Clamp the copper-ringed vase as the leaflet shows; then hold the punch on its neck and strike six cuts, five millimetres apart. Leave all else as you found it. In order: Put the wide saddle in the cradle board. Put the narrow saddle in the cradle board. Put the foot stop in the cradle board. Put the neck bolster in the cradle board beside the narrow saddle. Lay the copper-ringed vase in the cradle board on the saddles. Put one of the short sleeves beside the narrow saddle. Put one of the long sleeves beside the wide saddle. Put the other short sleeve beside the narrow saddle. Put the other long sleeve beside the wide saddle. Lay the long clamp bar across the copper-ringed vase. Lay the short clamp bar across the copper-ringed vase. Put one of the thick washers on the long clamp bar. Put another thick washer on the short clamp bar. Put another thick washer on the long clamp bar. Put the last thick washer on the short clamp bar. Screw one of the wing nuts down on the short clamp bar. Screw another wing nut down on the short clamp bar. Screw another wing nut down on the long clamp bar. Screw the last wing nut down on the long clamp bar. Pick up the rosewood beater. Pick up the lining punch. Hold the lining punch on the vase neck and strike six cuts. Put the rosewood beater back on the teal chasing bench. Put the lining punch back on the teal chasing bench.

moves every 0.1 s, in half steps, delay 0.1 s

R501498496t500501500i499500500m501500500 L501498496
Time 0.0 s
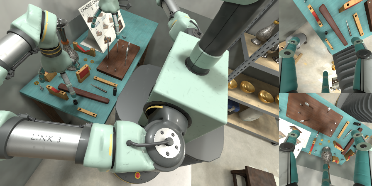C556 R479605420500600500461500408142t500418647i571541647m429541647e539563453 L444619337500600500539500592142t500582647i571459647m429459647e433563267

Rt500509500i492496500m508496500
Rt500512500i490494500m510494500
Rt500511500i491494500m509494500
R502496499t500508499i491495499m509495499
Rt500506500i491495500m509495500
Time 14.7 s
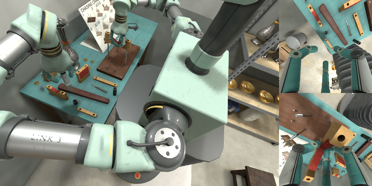C556 R492632422498600501465500406012t500478646i507507643m494507643e553577457 L444618337500600500539500592050t500533647i529484647m472484647e433563267

R501558498
R501566496
R501572496
R501574496
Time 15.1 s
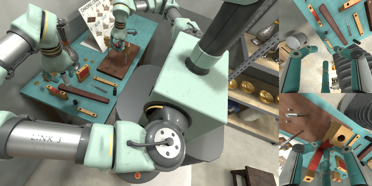C556 R491642422498600501465501406012t500478646i507507643m494507643e553581457 L444618337500600500539500592050t500533647i529484647m472484647e433563267

R501574498
R501574498
R501572498
R501570496
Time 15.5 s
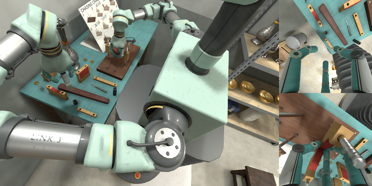C556 R491655422498600501465501406012t500478646i507507643m494507643e553588456 L444618337500600500539500592050t500533647i529484647m472484647e433563267

R502560499
R503548497
R502536499
R501528496
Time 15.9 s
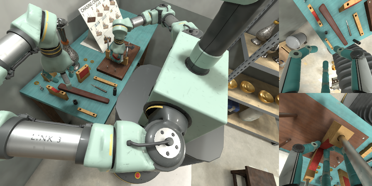C556 R491665422498600501465500406012t500478646i507507643m494507643e553593455 L444618337500600500539500592050t500533647i529484647m472484647e433563267

R501516498
hold
R501498498
hold
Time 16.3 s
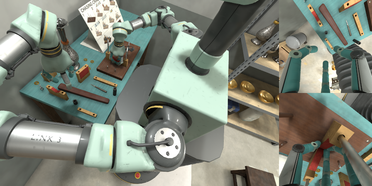C556 R491669422498600501465500406012t500478646i507507643m494507643e553596455 L444618337500600500539500592050t500533647i529484647m472484647e433563267

hold
Rt500515493i498492497m501491497
Rt500501500i499500500m501500500
Rt500498500i501501500m499501500
Rt500498500i503501500m497501500
Rt500497499i504501500m496501500
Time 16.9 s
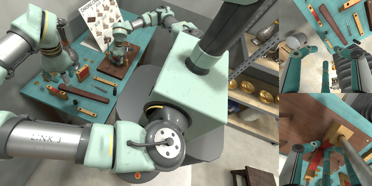C556 R491669422498600501465500406015t500476647i507509643m493509643e553596455 L444618337500600500539500592050t500533647i529484647m472484647e433563267

Rt500494500i512505502m488505502
Rt500493500i514505503m483506503
Rt500497501m487504503
Rt500502501i507502502
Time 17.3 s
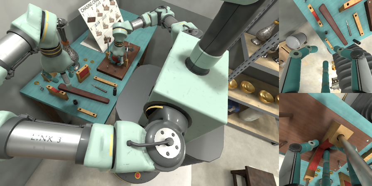C556 R491669422498600501465500406032t500470646i517512645m483512645e553596455 L444618337500600500539500592050t500533647i529484647m472484647e433563267

Rt500503500
Ri502500501
Ri502500500m499500500
hold
Ri502501500
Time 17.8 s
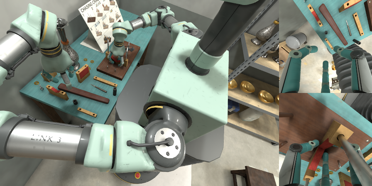C556 R491669422498600501465500406040t500472646i524514646m476514646e553596455 L444618337500600500539500592050t500533647i529484647m472484647e433563267

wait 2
R501478498
R501456498
R501426498
R503406497
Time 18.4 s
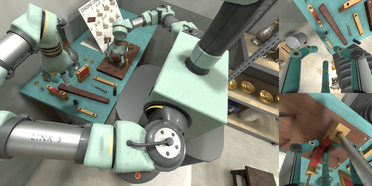C556 R491665422498600501465500406041t500472646i525515646m476514646e553594455 L444618337500600500539500592050t500533647i529484647m472484647e433563267

R503388497
R501380496
R501376496e494436507
R501376496e489438503
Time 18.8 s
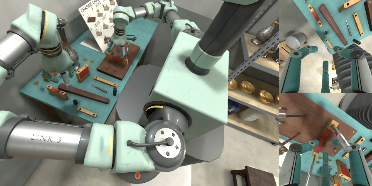C556 R491647422498600501465500406041t500472646i525515646m475514646e554587456 L444618337500600500539500592050t500533647i529484647m472484647e433563267

R501380498e493440504
R501390496
R501408496
R501428496
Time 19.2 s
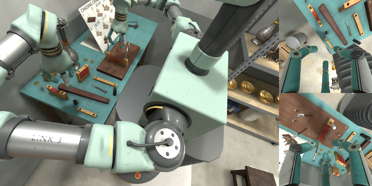C556 R491627422498600501465500406041t500472646i525515646m475514646e553577457 L444618337500600500539500592050t500533647i529484647m472484647e433563267

R501456498
hold
hold
hold
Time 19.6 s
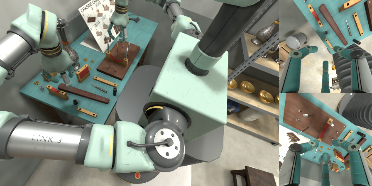C556 R491620422498600501465500406041t500472646i525515646m475514646e552572457 L444618337500600500539500592050t500533647i529484647m472484647e433563267

B500499499
B501492489
B503479472
B505465454
B506458446
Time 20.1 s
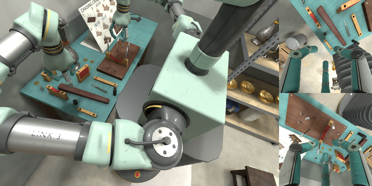C556 R495620426498600502462502407041t500472646i525515646m475514646e558572460 L445618341500600501542499591050t500533647i529484647m471484647e433563275

B506459447
B505468458
B503482477
B503489485
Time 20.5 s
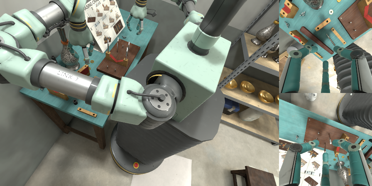C556 R518622453498600501449499414042t500472646i525515646m475514646e583572473 L457618376500600499554501584050t500533647i529484647m471484647e433563307

B506483476
B510470458
B513460446
B514458445
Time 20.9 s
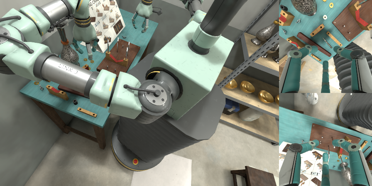C556 R526619456499600504444502417042t500472646i525515646m475514646e595572479 L459618384501600502560498580050t500533647i529484647m471484647e434563323

B512466455
B507481475
hold
hold
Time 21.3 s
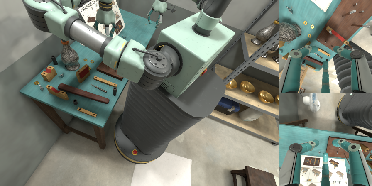C556 R550622481498600500433499426042t500471646i525515646m475514646e618572487 L475619418499600498570502571050t500533647i529484647m471484647e438563354

hold
hold
hold
hold
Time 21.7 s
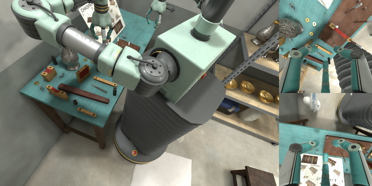C556 R546619474499600503434502425042t500471646i525515646m475514646e617572487 L471618411501600501570499572050t500533647i529484647m471484647e437563352

hold
hold
hold
hold
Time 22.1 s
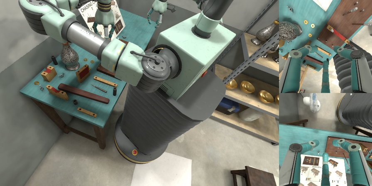C556 R548621478498600502433500425042t500471646i525515646m475514646e617572487 L473618415500600499570501572050t500533647i529484647m471484647e438563353

R501498498
hold
R502500501 L502500499
R501508498e494512500 L501510496e500514500
